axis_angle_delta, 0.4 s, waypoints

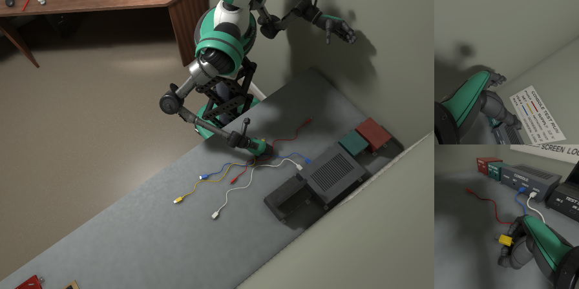R 271 -344 0, 9 48 -87, 99 -17 1, 19, tips 16 23 107, 17 71 108, 6 44 74, -10 40 66, -22 39 59. L 476 9 436, 50 -86 -12, -85 -51 11, 96, tips 15 12 123, 21 -106 124, 4 -106 125, -13 -107 122, -28 -104 102. Base. Camera 324 -968 1465, -17 35 -92, 95 32 -6

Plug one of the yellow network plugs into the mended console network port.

right position: 0.0 0.0 -0.4; rotation: -0.90 -0.43 -0.07 0.1; gripper: 1.7; thumb: 0.0 0.2 0.0; index: 0.0 -0.3 0.0; middle: 0.0 0.0 -0.1; ring: 0.0 0.0 0.0; little: 0.1 0.0 0.0
left position: 0.0 0.0 0.0
base: 0.0 0.0 0.0
